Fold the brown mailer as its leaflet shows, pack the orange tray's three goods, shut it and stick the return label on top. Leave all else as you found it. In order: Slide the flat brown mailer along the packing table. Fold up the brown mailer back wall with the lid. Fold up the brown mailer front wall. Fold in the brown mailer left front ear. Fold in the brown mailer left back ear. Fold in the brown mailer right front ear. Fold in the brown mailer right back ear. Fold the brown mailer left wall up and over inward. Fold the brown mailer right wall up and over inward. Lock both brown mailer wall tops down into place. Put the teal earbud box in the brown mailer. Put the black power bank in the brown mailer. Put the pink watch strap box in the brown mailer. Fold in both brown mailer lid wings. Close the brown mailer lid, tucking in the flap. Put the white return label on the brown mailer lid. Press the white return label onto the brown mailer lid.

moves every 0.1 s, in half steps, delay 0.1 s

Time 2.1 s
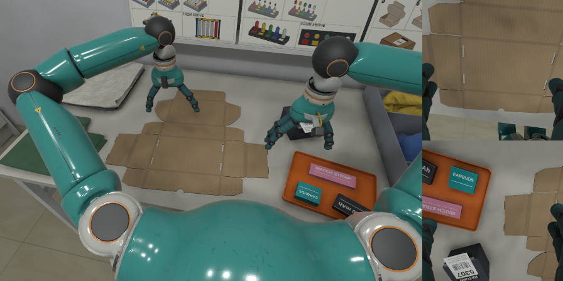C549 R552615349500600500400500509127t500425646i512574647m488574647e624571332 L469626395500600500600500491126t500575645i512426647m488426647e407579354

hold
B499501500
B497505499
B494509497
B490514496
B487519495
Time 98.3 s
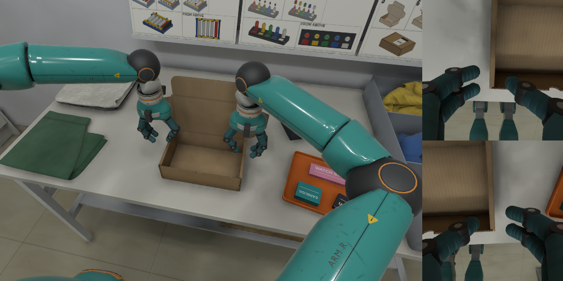C549 R521631358500600500598500481031t500475646i512523647m488523647e560577293 L461630369502600501597499477029t500524646i512477646m488478647e392558337

R531478491503492512500 L441456509504536478500t500502500i500498500m500498500
R533482492503490512500t500495500i500505500m500506500 L435462512507546478500m500498500
R533486492502488511500m500504500 L430466511508554479500t500502500i500497500m500498500
R531490491501488508500t500495500i500505500m500505500 L427470511511560478500t500502500i500498500
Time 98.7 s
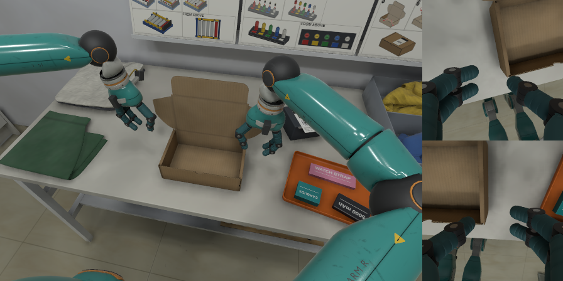C549 R528625356490599503599510487042t500470646i512528647m488529647e566576286 L448620371519598501586484452033t500526646i512476647m488476647e371557335

R531492491502488507500 L427474511514562481500t500502500i500498500m500498500e421516477
R530494492501486506500t500495500i500505500m500505500 L429480512515564483500
R529496491502486504500 L430484511515564483500t500502500i500498500m500498500
R528498493502486501500t500496500i500505500m500504500 L427490511515564483500
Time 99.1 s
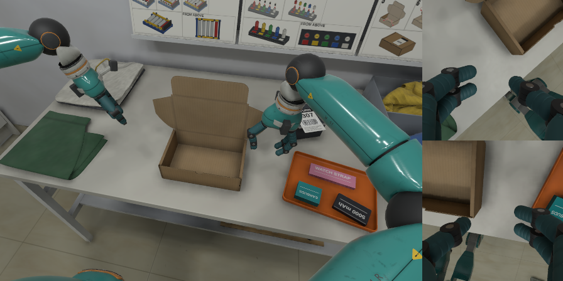C549 R535623354484599503599516497051t500465646i512533647m488533647e569576282 L433614374534594498551480417037t500528646i512473647m488474647e352561330

R525498493502486501500 L435492512516560485500
R515500496i500502500 L459496509511538491500
L486500502
Rm500501500
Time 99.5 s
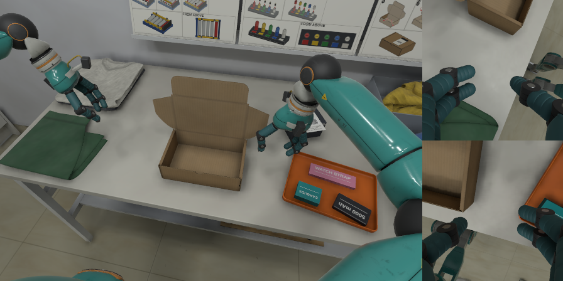C549 R540623353483598503598517506059t500462646i512537647m488537647e570577279 L420612376542590492512486402040t500529646i512472647m488472647e343567327

hold
hold
B500495500
B500488499
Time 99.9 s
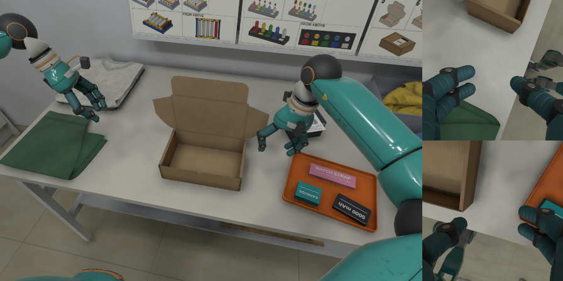C549 R540623353483598503598517506059t500462646i512537647m488537647e570577279 L420612376542591492512486402040t500529646i512472647m488472647e343567327

R504502498 B501480499
B501474498
B501471498
B500471498
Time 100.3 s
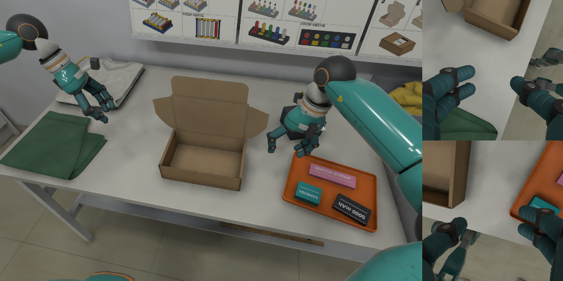C549 R548623351483598503598517506059t500462646i512537647m488538647e578577277 L428612375542590492512486402040t500529646i512472647m488472647e351567326

B500473499
B500478499
B501485499
B501492499
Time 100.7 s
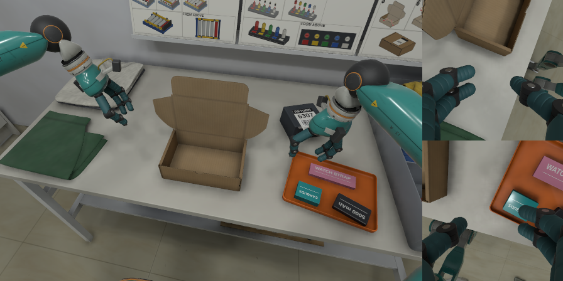C549 R561623348483598504598517505059t500462646i512537647m488538647e590577274 L441612372541591492511486402040t500529646i512472647m488472647e363567324

hold
L497500500
hold
hold
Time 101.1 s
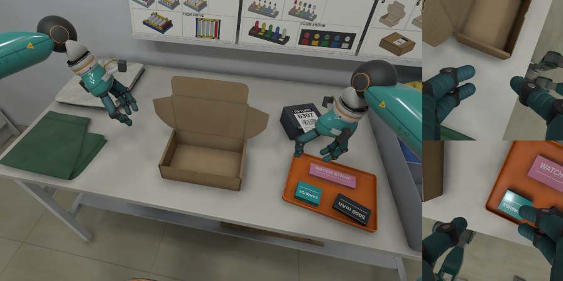C549 R562623348483598503598517505059t500462646i512537647m488538647e592577274 L443612372542591492511486402040t500529646i512472647m488472647e366567324

hold
R506516495498510496500t500497500i500503500m500503500
R511530488498522493500t500496500i500504500m500504500
R513536485496526492500t500495500i500505500m500505500
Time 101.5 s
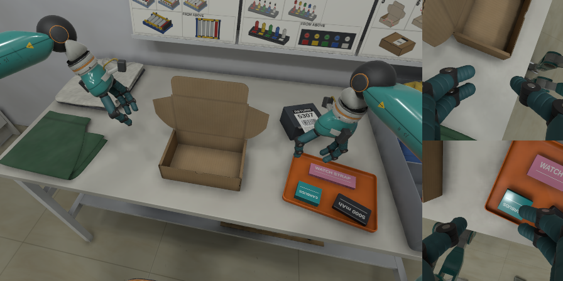C549 R563624347484599503599516502060t500461646i512538647m488538647e593577274 L443612372542591492511486402040t500529646i512472647m488472647e366567324

R512536487496524492500
R512536487497524490500t500495500i500505500m500505500
R515536486497526490500
R514536488496526492500t500495500i500505500m500505500
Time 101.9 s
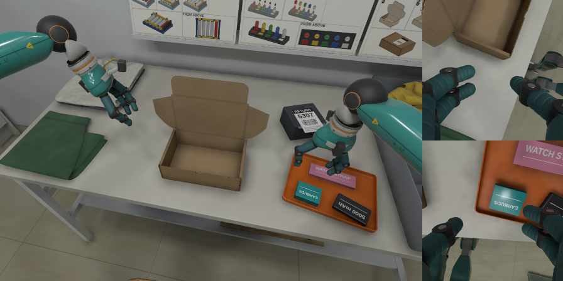C549 R566632344491600503598509482071t500456646i512543647m488543647e594578271 L443612372542591492511486402040t500529646i512472647m488472647e366567324

R512536487496524492500i500504500
R512536487496524492500t500495500i500505500m500505500
R512532487498522493500
R508520493499514494500
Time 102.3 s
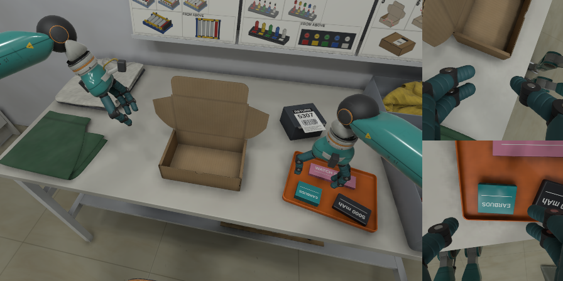C549 R569640341498600501593502463081t500451646i512548647m488548647e595580270 L443612372542591492511486402040t500529646i512472647m488472647e366567324

hold
hold
hold
hold
R500530503
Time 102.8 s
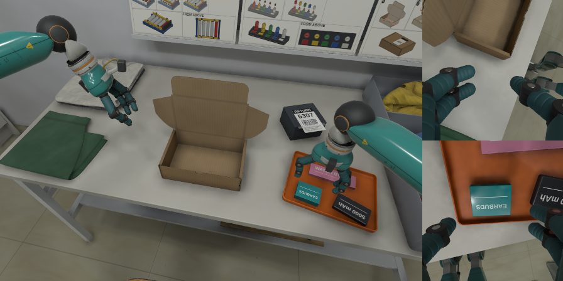C549 R570643340500600500591500458085t500448646i512550647m488550647e595581269 L443612372542591492511486402040t500529646i512472647m488472647e366567324

R502558504500502500500
R502562504
R500550503
R500542500e498510506
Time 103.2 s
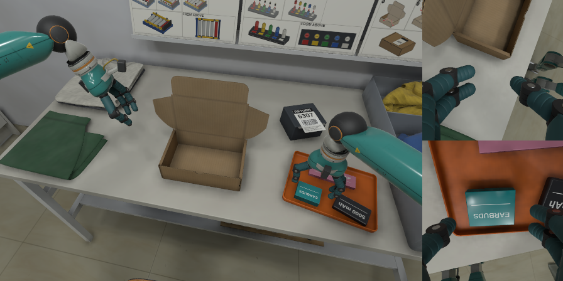C549 R570653341500600500590500457085t500448646i512550647m488550647e595585271 L443612372542591492511486402040t500529646i512472647m488472647e366567324

R500536500t500507500i500496500m500497500
R500524500m500496500
R500512500i500495500m500496500
R500504500i500495500m500496500
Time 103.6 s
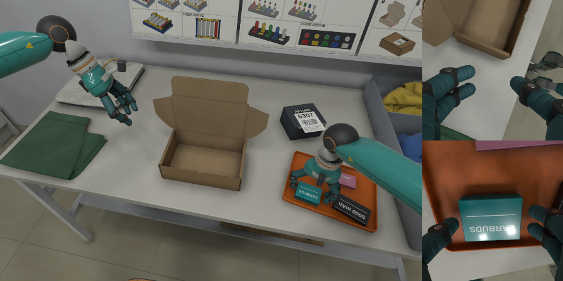C549 R570660341500600500590500457078t500453646i512548647m488548647e595587272 L443612372542591492511486402040t500529646i512472647m488472647e366567324

Ri500495500m500495500
Ri500495500
Rt500502500i500495500m500495500
Rt500504500i500495500m500495500
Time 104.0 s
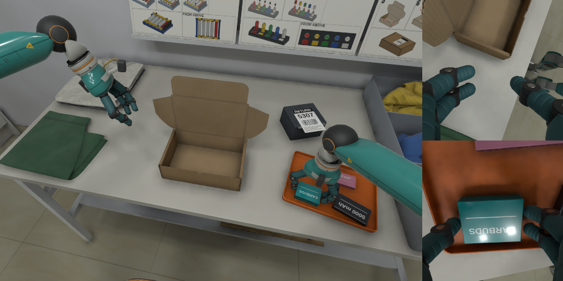C549 R570661341500600500590500457071t500455646i512542647m488543647e595587272 L443612372542591492511486402040t500529646i512472647m488472647e366567324

Rt500505500i500499500m500495500
Rt500499500m500495500
Rt500504500i500496500m500497500
Rt500510499i500492499m500494499
Rt500516498i500489498m500491498
hold
Rt500515498i500489499m500489499
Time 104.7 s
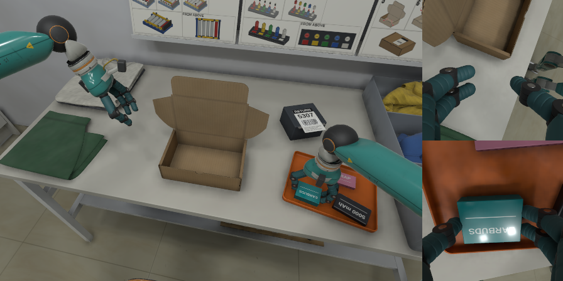C549 R570661341500600500590500457065t500457645i512539647m488539647e595587272 L443612372542591492511486402040t500529646i512472647m488472647e366567324

hold
hold
hold
R498498499
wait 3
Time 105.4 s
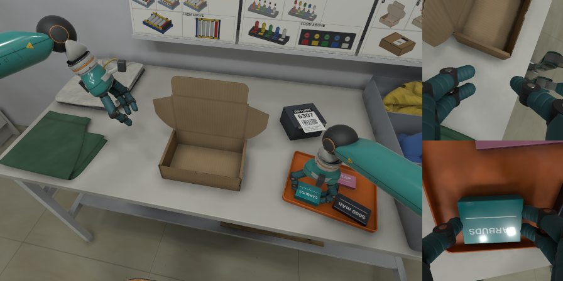C549 R570661341500600500590500457065t500458645i512539647m488539647e595587272 L443612372542591492511486402040t500529646i512472647m488472647e366567324

R500482500
R500462500
R499448502500502500500
R490440503499506502500
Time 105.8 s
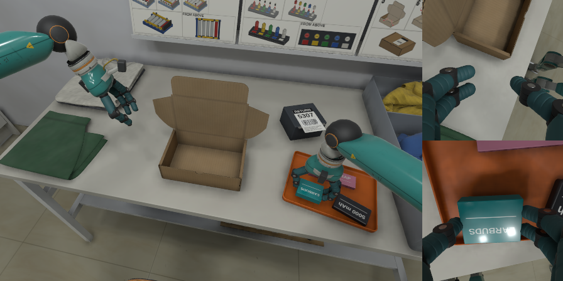C549 R570655341500600500590500456065t500458645i512539647m488539647e595586271 L443612372542591492511486402040t500529646i512472647m488472647e366567324

R459426512499526502500
R429418522500546500500
R418434527501558498500
R428458524500562500500e468478544
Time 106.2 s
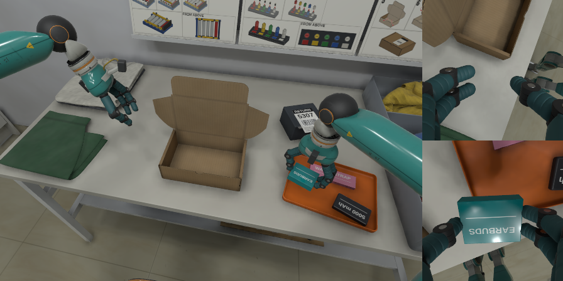C549 R559639344500600500577501436065t500458645i512539647m488539647e593581275 L443612372542591492511486402040t500529646i512472647m488472647e366567324

R444476519500564500500
R458486514500566500500
R465492514500566500500
R465492514500566500500
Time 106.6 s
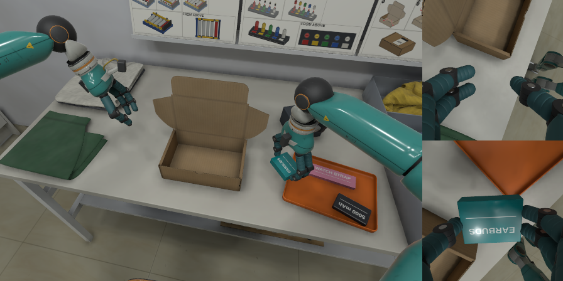C549 R548634348500600500537500407065t500458645i512539647m488539647e587577283 L443612372542591492511486402040t500529646i512472647m488472647e366567324

R457494515500562500500
R449496519502556501500
R437498526502540501500
R425500532500524500500
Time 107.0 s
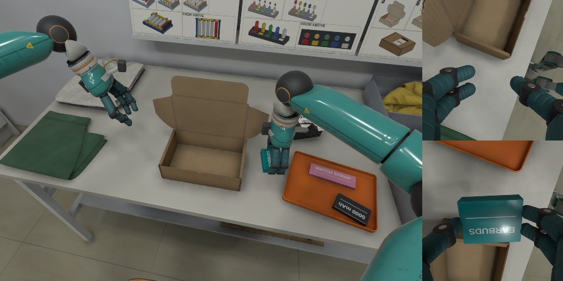C549 R537633352500600500494500400065t500458645i512539647m488539647e581577289 L443612372542591492511486402040t500529646i512472647m488472647e366567324

R413504538500516500500e434496556
R403506545500512500500
R392510550500508500500
R392512550
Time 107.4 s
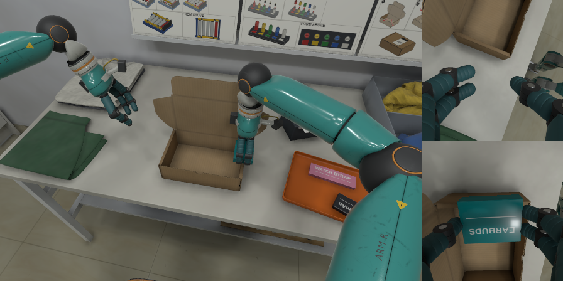C549 R517634361500600499482499402065t500458645i512539647m488539647e567577301 L443612372542591492511486402040t500529646i512472647m488472647e366567324

R433508530503502500500
R477502511
hold
hold
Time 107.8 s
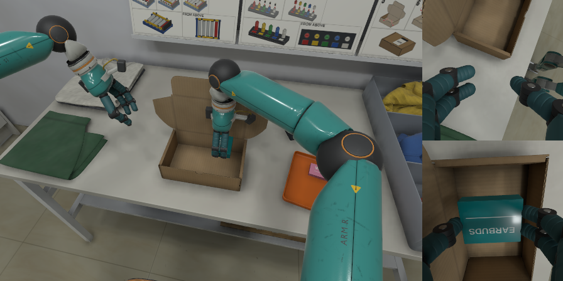C549 R505635367500600500480500402065t500458645i512539647m488539647e553579309 L443612372542591492511486402040t500529646i512472647m488472647e366567324

hold
hold
R500542500
R500584500
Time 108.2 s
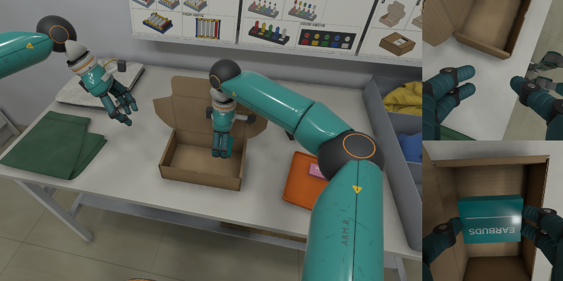C549 R505636367500600500480500402065t500458645i512539647m488539647e554579309 L443612372542591492511486402040t500529646i512472647m488472647e366567324

R497590500499500502500
R497572500
R498556499
R500544500
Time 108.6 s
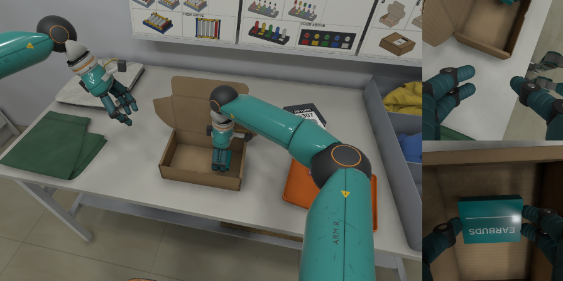C549 R505654367500600500480499402065t500458645i512539647m488539647e554588310 L443612372542591492511486402040t500529646i512472647m488472647e366567324

R500532500
R500522500
R500512500
hold
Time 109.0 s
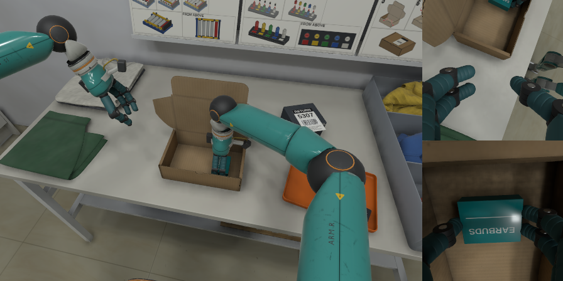C549 R505661367499600500480500402065t500458645i512539647m488539647e553592310 L443612372542591492511486402040t500529646i512472647m488472647e366567324

hold
Rt500511499i500491499m500492499
Rt500504500i500497500m500497500
Rt500499500i500501500m500501500
Rt500498500i500502500m500502500
Rt500497500i500503500m500503500
Rt500496500i500504500m500504500
Ri500505500m500505500
Rt500499500
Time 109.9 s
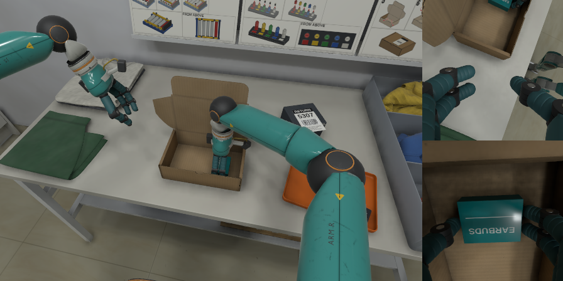C549 R505661367499600500480500402072t500453645i512543647m488542647e553592310 L443612372542591492511486402040t500529646i512472647m488472647e366567324

Ri500502500
hold
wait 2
R500494500
R500460500
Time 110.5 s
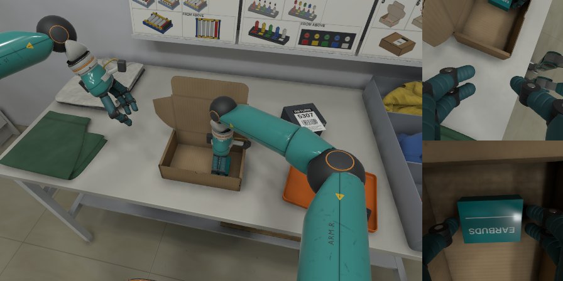C549 R505661367499600500480500402077t500452645i512546647m488546647e553592310 L443612372542591492511486402040t500529646i512472647m488472647e366567324

R500422500
R501400498
R501398496498500499500t500501500i500499500m500499500
R517424490t500505500i500497500m500497500
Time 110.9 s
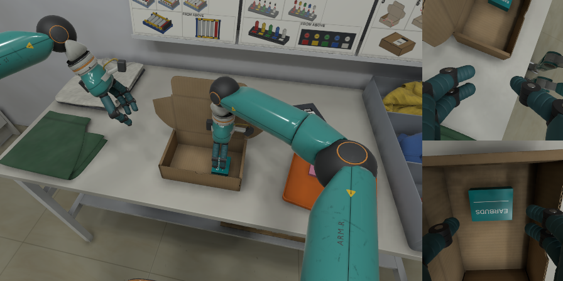C549 R505643366500600500480500402077t500452645i512546647m488546647e554585309 L443612372542591492511486402040t500529646i512472647m488472647e366567324

R540458480500502500500t500503500i500498500
R576478464500504500500t500505500i500496500m500496500
R607484452500506500500t500502500i500498500m500498500e591482443
R623490447497506500500t500504500i500497500m500497500e598484428
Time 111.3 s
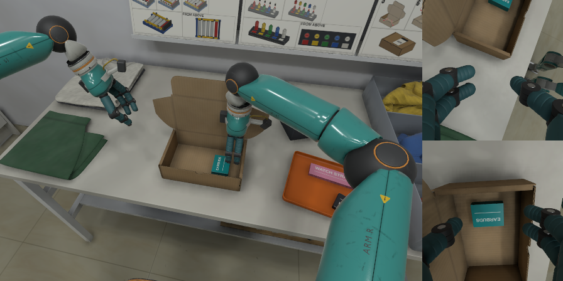C549 R517634360500600500478500402069t500457645i512543647m488543647e563578304 L443612372542591492511486402040t500529646i512472647m488472647e366567324

R627494445497506500500t500499500i500499500m500499500
R621498450498508499500t500499500m500501500
R612500456500510500500m500501500
R609506456498512499500
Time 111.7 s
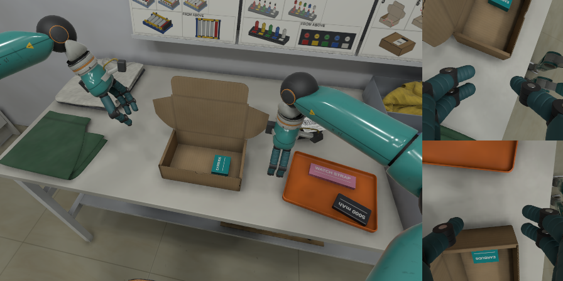C549 R545633349500600500473500404068t500457645i512541647m488542647e583576287 L443612372542591492511486402040t500529646i512472647m488472647e366567324

R609512456498516499500
R608516458498520499500
R608520458500522500500e534498433
R610524459500524500500e528496434
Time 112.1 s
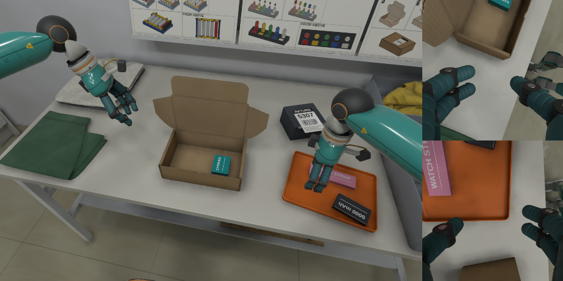C549 R569636339500600499460499408068t500457645i512541647m488542647e594577271 L443612372542591492511486402040t500529646i512472647m488472647e365567324

R610528459498526499500e524502441
R610534462498528499500e519506447
R602534466501528498500e514502458
R562522476500516497500
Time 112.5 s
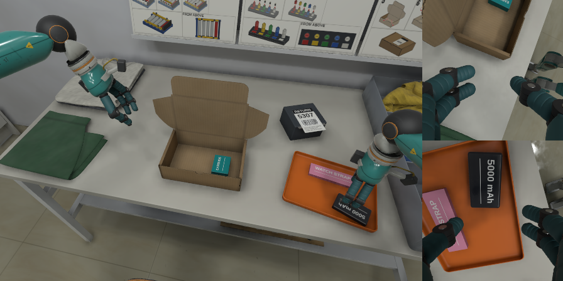C549 R593643331499600499442499419068t500457645i512541647m488542647e599577257 L443612372542591492511486402040t500529646i512472647m488472647e365567324

R520506493
hold
R499500502500500500500
hold
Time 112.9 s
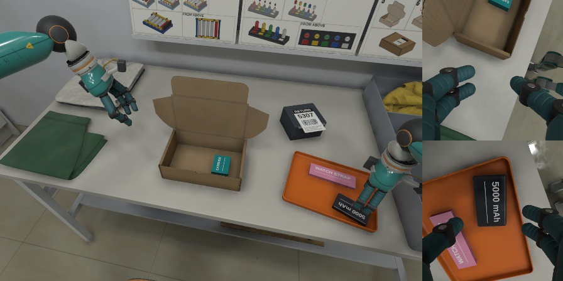C549 R598644329500600499438500421068t500457645i512541647m488542647e600577254 L443612372542591492511486402040t500529646i512472647m488472647e366567324

R500506500
R504530505
R506554512
R507556510500502500500
